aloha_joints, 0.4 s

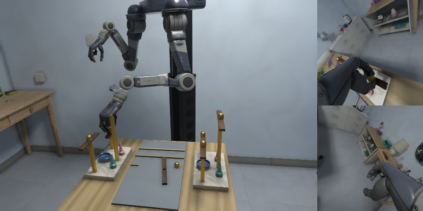R joints 86 31 -46 135 48 -113 -2, 331 -330 393, 0 0 -100, 100 0 0, 30, tips 15 24 125, 24 70 126, 7 69 125, -10 40 66, -21 39 59. L joints 72 14 -87 92 -3 -59 28, 486 201 133, 0 0 -100, -99 -14 0, 16, tips 15 -29 124, 24 -58 125, 6 -63 125, -10 -40 66, -21 -39 59. Torso joints 740. Base. Camera 803 1185 605, -49 -80 -34, -84 54 -5
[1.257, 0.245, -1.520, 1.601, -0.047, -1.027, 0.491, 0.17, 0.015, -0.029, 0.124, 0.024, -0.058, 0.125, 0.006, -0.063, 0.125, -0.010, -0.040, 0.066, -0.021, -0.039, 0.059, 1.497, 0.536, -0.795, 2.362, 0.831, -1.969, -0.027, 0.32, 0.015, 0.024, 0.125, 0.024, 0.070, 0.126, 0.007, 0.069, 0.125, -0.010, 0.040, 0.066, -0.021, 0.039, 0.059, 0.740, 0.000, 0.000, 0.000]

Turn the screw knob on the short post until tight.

[1.249, 0.627, -1.666, 1.500, 0.750, -0.828, -0.205, 0.00, 0.016, -0.051, 0.117, 0.022, -0.047, 0.121, 0.005, -0.052, 0.121, -0.010, -0.040, 0.061, -0.020, -0.039, 0.055, 1.498, 0.533, -0.797, 2.360, 0.828, -1.966, -0.030, 0.32, 0.015, 0.024, 0.125, 0.023, 0.070, 0.126, 0.006, 0.069, 0.125, -0.010, 0.040, 0.066, -0.022, 0.039, 0.060, 0.741, 0.000, 0.000, 0.000]
